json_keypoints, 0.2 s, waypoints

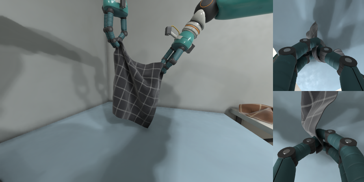R 566 -152 235, 20 53 -82, 98 -5 20, 0, tips 0 -2 144, 12 2 147, -12 2 146. L 576 35 333, 26 5 -96, 63 -77 13, 0, tips 0 -1 144, 12 -5 148, -12 -5 147. Base. Head -5 8. Camera 194 -8 198, 99 -9 -14, -9 -100 0
{"right": {"points": [542.3, -215.9, 333.4, 556.3, -151.3, 232.7, 575.8, -152.3, 236.7], "thumb": [0.0, -1.9, 143.7], "index": [11.5, 1.7, 146.9], "middle": [-11.5, 2.3, 145.9]}, "left": {"points": [544.7, 29.2, 448.7, 582.0, 27.0, 334.3, 569.5, 42.4, 331.6], "thumb": [0.0, -0.7, 143.7], "index": [11.5, -4.8, 147.7], "middle": [-11.5, -5.2, 146.7]}, "base": [0.0, 0.0, 0.000], "head": [-0.088, 0.140]}

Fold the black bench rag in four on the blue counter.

{"right": {"points": [542.9, -217.5, 346.0, 557.5, -162.3, 240.0, 577.0, -162.5, 244.4], "thumb": [0.0, 23.3, 126.3], "index": [11.5, -21.9, 132.8], "middle": [-11.5, -19.1, 133.2]}, "left": {"points": [544.7, 31.5, 442.4, 583.0, 29.4, 328.2, 568.5, 42.8, 324.9], "thumb": [0.0, -25.7, 126.4], "index": [11.5, 20.4, 132.8], "middle": [-11.5, 17.9, 133.1]}}
